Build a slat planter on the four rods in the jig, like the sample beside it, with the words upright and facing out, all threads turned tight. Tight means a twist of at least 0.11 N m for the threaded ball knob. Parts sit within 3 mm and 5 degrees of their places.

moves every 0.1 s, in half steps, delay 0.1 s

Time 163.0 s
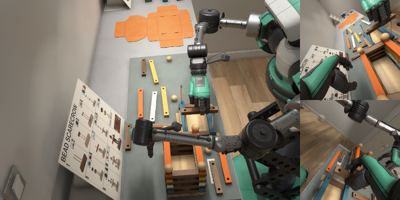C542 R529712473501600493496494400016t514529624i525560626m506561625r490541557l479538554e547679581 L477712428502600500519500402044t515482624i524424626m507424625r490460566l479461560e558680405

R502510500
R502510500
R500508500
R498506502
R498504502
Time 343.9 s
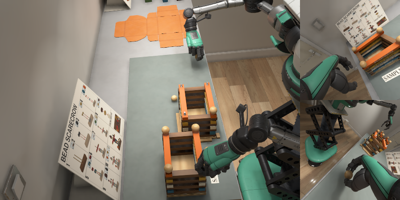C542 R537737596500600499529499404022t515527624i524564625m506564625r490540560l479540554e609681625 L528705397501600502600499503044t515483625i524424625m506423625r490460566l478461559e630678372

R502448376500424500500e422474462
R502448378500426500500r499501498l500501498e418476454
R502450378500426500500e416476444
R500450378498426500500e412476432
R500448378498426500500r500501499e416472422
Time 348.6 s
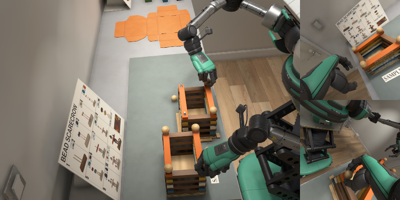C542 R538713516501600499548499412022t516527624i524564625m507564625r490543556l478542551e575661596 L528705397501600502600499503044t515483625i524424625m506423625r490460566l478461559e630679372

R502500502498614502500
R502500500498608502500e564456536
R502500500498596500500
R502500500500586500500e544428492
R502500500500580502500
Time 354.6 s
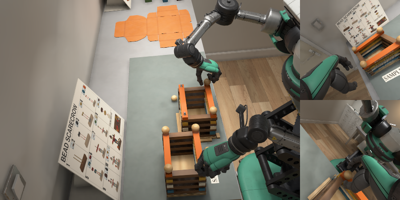C542 R538713516501600499594500534037t515521624i524572625m507573626r490540566l479539559e563663571 L528705397501600502600499503044t515483625i524424625m506423625r490460566l478461559e630679372

hold
hold
R500500500500502500500t500501500i500499500m500498500e502490498
R500500500500504500500t500505500i500495500m500494500e502490498
R500498500500506502500e500500502
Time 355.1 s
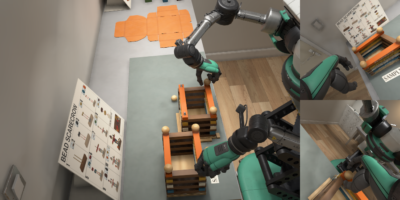C542 R538713516500600500594500533035t515521624i524572625m507572626r490540566l479539559e563663570 L528705397501600502600499503044t515483625i524424625m506423625r490460566l478461559e630679372

R500500500500508500500t500505500i500495500m500494500e500504504
R500500500500510500500t500504500i500495500m500494500
R500500500500518500500t500499500i500495500m500494500
R500500500500538500500i500497500m500499499
R500500500500562500500t500506499i499498499m499496498e512502540
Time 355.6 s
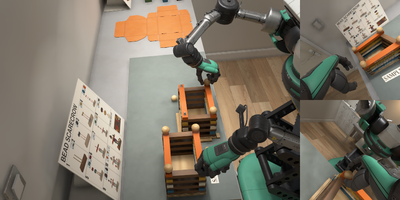C542 R538713516500600500598500522025t515525625i524565626m507565627r490540566l479539559e563663571 L528705397501600502600499503044t515483625i524424625m506423625r490460566l478461559e630678372

R498500502500592500500t501512497i499496498m499494497r500500497l500500498
R498500502500612500500t501516496i498494498m499492497l501500497e532494582
R500500502498624500500i499493498r500500497
R502498502498626502500t501513497i499492498m500491497r500500497l501501497e558488600
R502498500498626500500r500500497
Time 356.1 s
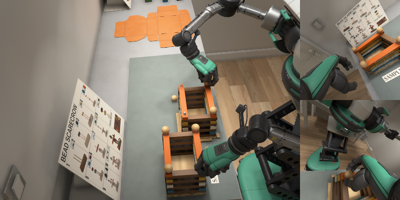C542 R538713516500600500571500430022t515527624i524564625m506564625r490540562l479539556e572662592 L528705397501600502600499503044t515483625i524424625m506423625r490460566l478461559e630678372

R500498500500626500500r500500497l500500498e572482586
R500498502500624500500m500492497r500500497l500500498e576474574
R500498502500620502500e574458554
R502498500498608502500r500501497l500501498
R502498500498596502500e552438508
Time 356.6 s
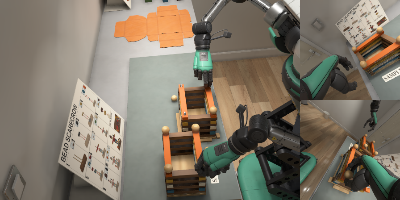C542 R538713516501600500484500401022t515527624i524564625m506564625r490540559l479540553e586657607 L528705397501600502600499503044t515483625i524424625m506423625r490460566l478461559e630678372

R502498500500588502500
R502498500502582502500i499494498r499501499l500501499e532428474
R502498500500580500500e516454476
R502498500500580500500e494482482
R502498500502588502500r500502499e470502478
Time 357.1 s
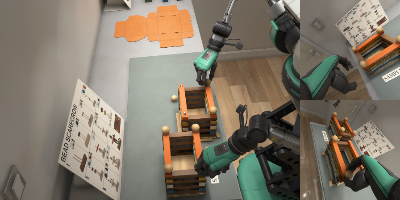C542 R538713516501600497421499439022t514527624i524564625m507564625r490542557l478542551e595642605 L528705397501600502600499503044t515483625i524424625m506423625r490460566l478461559e630679372

R502498500502600502500e456496458
R500498498502612502500
R500498498502618500500
R500498498502624500500e456452376
R500498498502626500500
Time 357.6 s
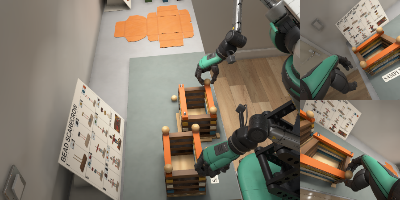C542 R538713516500600497404501526022t514527624i524564625m507564625r490543556l478542551e586638592 L528705397501600502600499503044t515483625i524424625m506423625r490460566l478461559e630679372

R500498498504626500500e464482378
R500498498504626500500
R500498498504626500500e468512410
R500498498502626498500
R500498498502618498500t503514497e474524446
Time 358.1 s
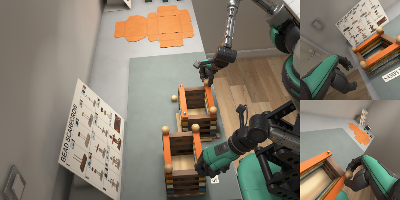C542 R538714516498600499480501598022t514527624i524564625m507564626r490543556l478542551e577635565 L528705397501600502600499503044t515483625i524424625m506423625r490460566l478461559e630679372

R502500500502604498500e496502442
R500498500502574500500e520476440
R500498500500536500500
R500498500500510500500
hold
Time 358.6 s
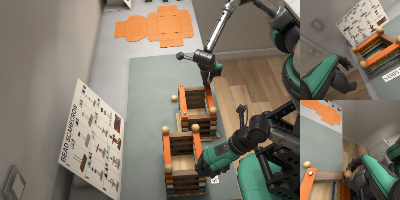C542 R538714516499600500544501590022t515527624i524564625m507564626r490543556l478542551e577634552 L528705397501600502600499503044t515483625i524424625m506423625r490460566l478461559e630678372

hold
hold
R500498500500498500500t502510498i499495499m500494498
R500498500500492500500t501503499i500498499m500498499
R500498500500474500500t500499500i500501500m500501500e510488498
R500498500500452500500t500499500i500501500m500501500
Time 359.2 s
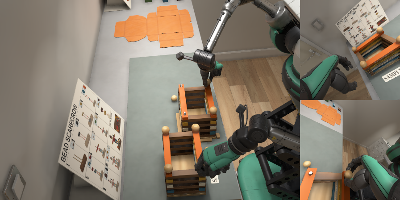C542 R538714516499600500542501591023t515527625i524565625m507565626r490543556l478542551e577634552 L528705397501600502600499503044t515483625i524424625m506423625r490460566l478461559e630678372

R500498500500422500500t499498500i500502500m500502500e508490534
R500500500500398500500t500498500i500502500m500502500e502500564
R500500500500384500500t500495500i500506500m500507500r500499501l500499501e504502578
R500498500500382500500t500496500r500500503l500498504
R500498500500382500500i499504500r500499504l500499503
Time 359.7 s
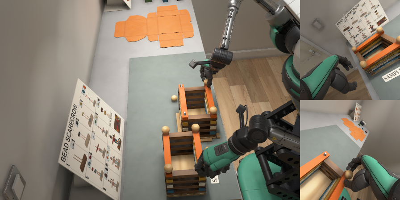C542 R538714516499600499472501596030t515523625i525568625m507569626r490543556l478541551e578632562 L528705397501600502600499503044t515483625i524424625m506423625r490460566l478461559e630679372

R502498500498382502500m500501499r500498507l501498503e534498596
R502498500498382502500l501499504
R502500500500382500500r500500503l501499504e528546624
R500502502500382500500r500500502
R498502504500384500500t500501500r500500502l500500502
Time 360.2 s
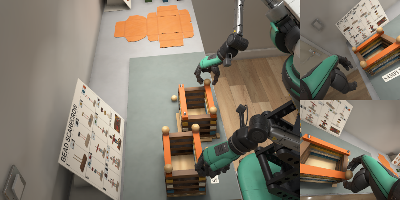C542 R538713516500600498403500524037t515521625i524572625m507573625r490541564l479539558e585635588 L528705397501600502600499503044t515483625i524424625m506423625r490460566l478461559e630679372

R498498504498392500500
R500498502498400500500r500499501e528558568
R498500500498406500500
R496500500498408500500e500562534
R496502500498410498500e482578522
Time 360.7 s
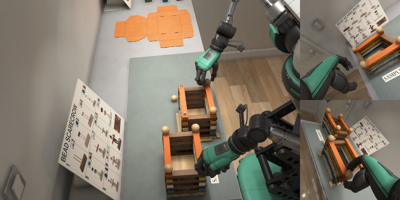C542 R538713516500600499423499436036t515521625i524572625m507573625r490540566l478539559e592651609 L528705397500600502600500503044t515483625i524424625m506423625r490460566l478461559e630678372

R496502502498406498500e470578508
R498502502500400498500
R500500502500392500500
R502500500500386500500
R500500498498382500500e432518432
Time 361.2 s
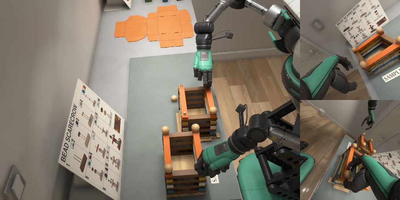C542 R538713517500600500497500400036t515521625i524572625m507573625r490540566l478539559e584667609 L528705397501600502600499503044t515483625i524424625m506423625r490460566l478461559e630678372

R498500498500380498500
R500500498500380500500
R500500500500380500500e442504404
R500500500502380500500
R500500500502382502500e462488406
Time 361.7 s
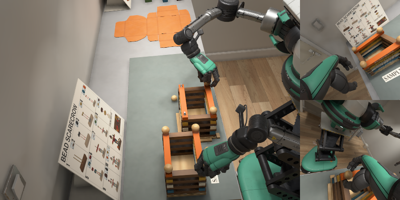C542 R538713516500600498585499447036t515521625i524572625m507573625r490540566l479539559e568671589 L528705397501600502600499503044t515483625i524424625m506423625r490460566l478461559e630679372

R502500500502390502500e478466420
R500500500504404502500e494438432
R500498502504432502500e500446452
R500498502502468500500
hold
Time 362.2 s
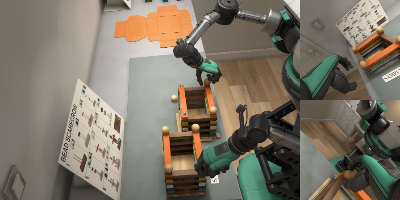C542 R538713516500600499595500530036t515521625i524572625m507573625r490540566l479539559e563663571 L528705397501600502600499503044t515483625i524424625m506423625r490460566l478461559e630679372

hold
hold
hold
Rt500504500i500497500m500497500
R500500500500504502500t500506500i500496500m500496500
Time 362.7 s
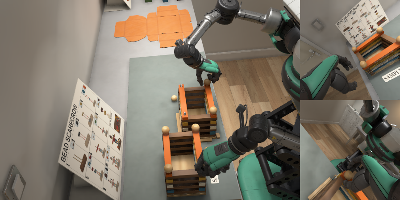C542 R538713516500600500594500534036t515522625i524572625m507573625r490540566l479539559e563662570 L528705397501600502600499503044t515483625i524424625m506423625r490460566l478461559e630679372

R500500500500506500500i500496500m500496500
R500500500500508500500t500505500i500496500m500496500
R500500500500512500500t500500499i500496500m500496500
R500498500500518500500i500496500m500496500
R502500502500538500500t500499500i500501500m500495500e506496520
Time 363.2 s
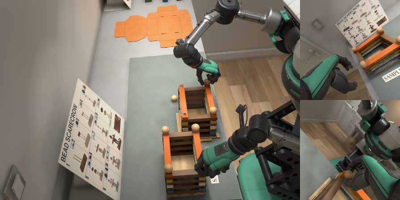C542 R538713516500600500596500527026t515526624i524567625m507567625r490540566l479539559e563662571 L528705397501600502600499503044t515483625i524424625m506423625r490460566l478461559e630679372

R500500502500562500500t501507499i500499499m500499499
R500500502500592500500t501512498i499496499m499497499r500500498l501501498e518496558
R500502500500612500500t501516496i499493498m499494497r500500497
R500500500500624500500l501500497e544494594 Le500504500
R502498500498626500500r500500497l500500497
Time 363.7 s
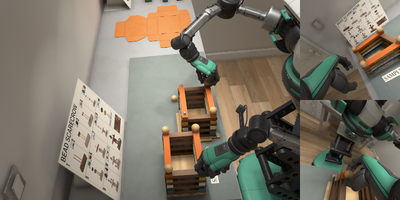C542 R538713516500600501590500457022t515528624i524566625m506565625r490540564l479540558e567662582 L528705397501600502600499503044t515483625i524424625m506423625r490460566l478461559e630678372

R502498502498626500500m500494498r500500497e566486596
R502498500498624500500r500500497l500500498
R502498500500624500500r500500497l501501498e576468570
R502498500500620502500
R502498498498608502500r500501497l500501498e566442528
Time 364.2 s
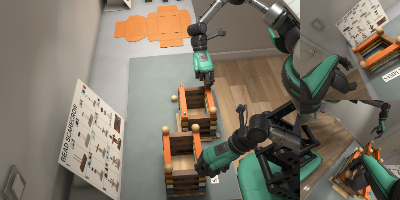C542 R538713516501600500503500400022t514528624i524566625m506565625r490540559l479540554e583658604 L528705397501600502600499503044t515483625i524424625m506423625r490460566l478461559e630679372

R502498498498596502500
R500498498500588500500e544414476
R500498498500582500500i499494499r499501499l500501499
R500498500500576500500e530420452
R500498500502574500500e510452460
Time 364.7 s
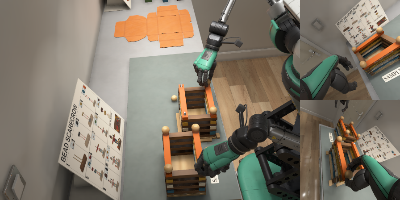C542 R538713516501600497431499428022t514528624i524565625m506566625r490541557l478541552e596640604 L528705397501600502600499503044t515483625i524424625m506423625r490460566l478461559e630679372

R500500498504582500500t503513497r500501499l500500499e486480470
R500500498502594502500e460504470
R498500498502604502500e438518462
R498498498502614502500e430508432
R498498498502622500500
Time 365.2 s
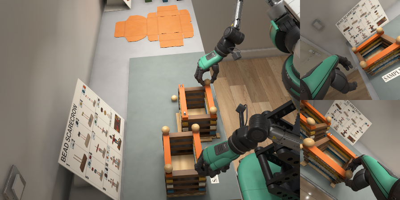C542 R538714516500600497400500499022t514528624i524565625m506566625r490542556l478542551e591636595 L528705398501600502600499503044t515483625i524424625m506423625r490460566l478461559e630678372

R498498498502626500500e452474378
R498500498504628500500
R498500498504628500500e464496388
R498500500502626498500
R500500500502626498500e470522424
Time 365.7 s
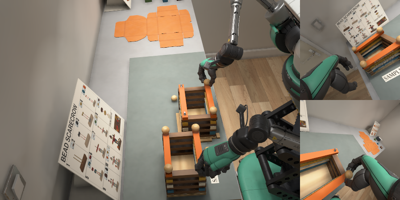C542 R538714516498600498453501588022t514528624i524565625m506565625r490542556l478542551e579633569 L528705397501600502600499503044t515483625i524424625m506423625r490460566l478461559e630678372

R500498500502622498500
R500500500502608498500e482518450
R500500500502586496500e510486440
R500498500500548498500
R500498500500518500500e512488476
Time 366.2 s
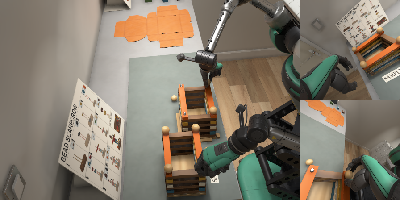C542 R538714516499600499541501591022t514528624i524565625m506565625r490542556l478542551e575635554 L528705397501600502600499503044t515483625i524424625m506423625r490460566l478461559e630678372

hold
hold
R500498500500496498500t502509498i499496499m500496499r500501500
R502498500500490500500t501502500i500499500m500499500r500501500
R502498500500474500500t500499500i500501500m500501500r500499500
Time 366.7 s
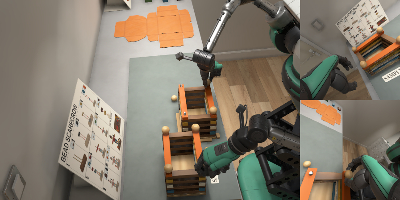C542 R538714516499600499543501590023t515528624i524566625m506566625r490543556l478542551e577634551 L528705397501600502600499503044t515483625i524424625m506423625r490460566l478461559e630679372

R500498502500452500500t500499500i500501500m500501500r500499500e498500522
R500500502500422500500t499498500i500502500m500502500
R500500502500398500500t499498500i500502500m500503500e504496558
R502498500500386500500t500495500i500505500m500505500r500499502l500499501
R502498500500382500500r500499506l501498505
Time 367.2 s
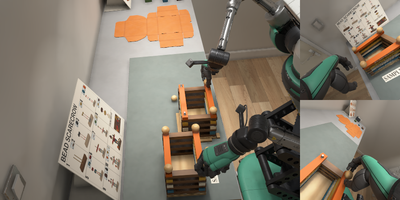C542 R538714516499600499483501598029t515524625i524568625m506569625r490542556l478541551e578633558 L528705397501600502600499503044t515483625i524424625m506423625r490460566l478461559e630678372

R500498500500382502500t500497500l501498505
R500500500500382502500l501498504
R500500500500382500500r500500502l500500504
R502500500500382500500r500500502e526548626
R500498502498382500500r500500502
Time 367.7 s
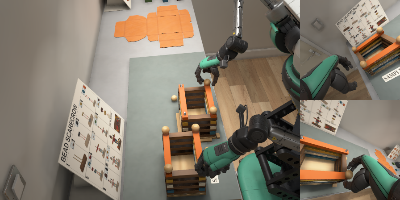C542 R538714516500600499406500534036t515521625i524572625m506572625r490541563l479539557e583633581 L528705397501600502600499503044t515483625i524424625m506423625r490460566l478461559e630678372

R500500502498384500500r500500502l500500502
R498500502498392500500r500500502e538560590
R498500502498400500500
R498498500498406500500
R498500500498408500500e498570536
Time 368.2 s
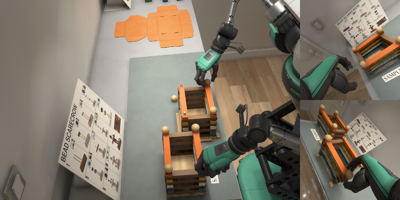C542 R538713516500600499418499443036t515521625i524572625m506572625r490541565l478539560e591649607 L528705397501600502600499503044t515483625i524424625m506423625r490460566l478461559e630679372

R496500502498408500500
R496502504500406498500
R498502502500404498500
R500502500500398498500
R500500500498390500500
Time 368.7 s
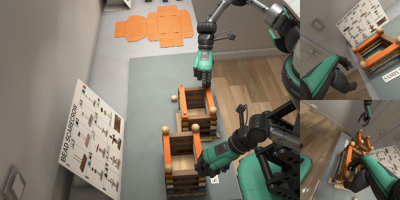C542 R538713516501600499486500401036t515521625i524572625m506572625r490541565l478539560e587663610 L528705397501600502600499503044t515483625i524424625m506423625r490460566l478461559e630678372

R500500500498382500500e432526436
R500500498500380500500
R500500498500380500500e434506410
R500500498500380500500
R500500500502380500500e450498402
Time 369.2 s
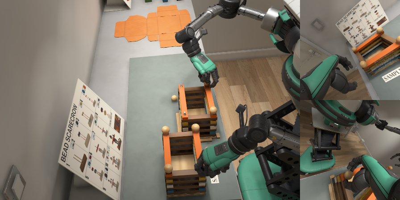C542 R538713516500600499577499436036t515521625i524572625m506572625r490541565l478539560e571669594 L528705397501600502600499503044t515483625i524424625m506423625r490460566l478461559e630678372

R500500500504380500500
R500500500504388502500e474478416
R500500500502402502500e488452428
R500498502502430502500e500446452
R500496502502466500500
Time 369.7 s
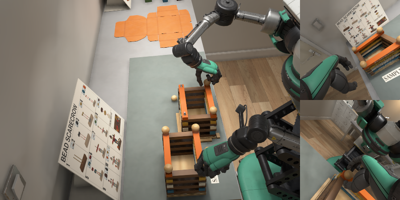C542 R538714516500600499597500526036t515521625i524572625m506572625r490541565l478539560e563665573 L528705397501600502600499503044t515483625i524424625m506423625r490460566l478461559e630679372

R500500502502490500500
hold
hold
hold
R502500500500502500500t500504500i500497500m500497500
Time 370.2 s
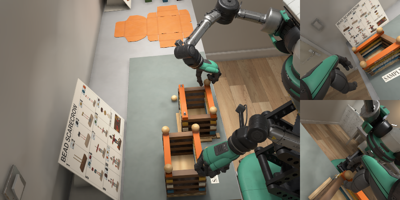C542 R538714516500600500594500534036t515521625i524572625m506572625r490541565l478539560e563662570 L528705397501600502600499503044t515483625i524424625m506423625r490460566l478461559e630679372

R500500500500506500500t500506500i500495500m500495500
R500500500500508500500t500506500i500495500m500495500
R500500500500508500500t500505500i500495500m500495500
R502500500500510500500t500501500i500495500m500495500
R500498500500516500500i500495500m500495500
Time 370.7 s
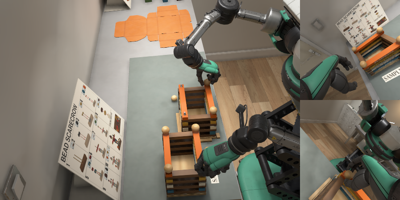C542 R538714516500600500596500529025t515526625i524566626m506566626r490541565l478539560e563662570 L528705397501600502600499503044t515483625i524424625m506423625r490460566l478461559e630679372

R500498502500538500500t501508498i499497499m500497499l501500499e506496520
R500500502500562500500t502521494i499493497m500493496r500500498l501500497
R500500502500586500500t504531489i498487495m500488494r500500497e518500558
R500500502500602500500t504532488i498485495m500486494l501500497e526498574
R502498502500612500500r500500497l501500497
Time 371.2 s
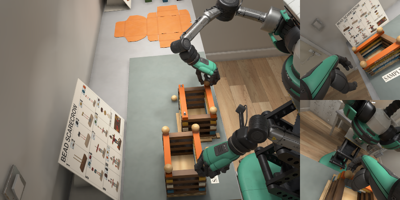C542 R538714516500600500598500480021t514528624i524564625m506564625r490541563l479539557e565662577 L528705397501600502600499503044t515483625i524424625m506423625r490460566l478461559e630679372

R502498502500614500500i497485495m499486494r500500497e550492592
R502498502500614500500t505531488l500500498
R502498500500614502500r500500497l500500498e566480584
R502498500498614502500
R502498500498614502500r500501497l500501498e572468562
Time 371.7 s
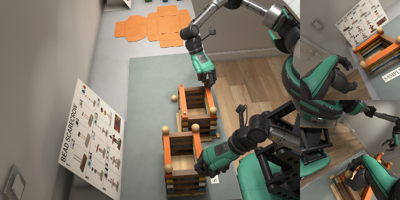C542 R537714516501600500537500407020t514529624i524564625m506564625r490540559l479539554e577660598 L528705397501600502600499503044t515483625i524424625m506423625r490460566l478461559e630679372

R502498500498610500500
R502498498500604500500e562436520
R502498498500594502500r499501499l500501499
R502498498500584502500e546408472
R502498498500578502500
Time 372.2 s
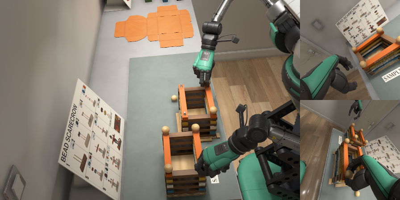C542 R538714516501600498445499417020t514529624i524564625m506564625r490542557l478541552e594643605 L528705397501600502600499503044t515483625i524424625m506423625r490460566l478461559e630678372

R502498500500576500500r500501499l500501499e528422448
R500498500500576500500e510456460
R500498498502576500500e490484472
R500498498502588502500e466500470
R500498498502602502500e442514462
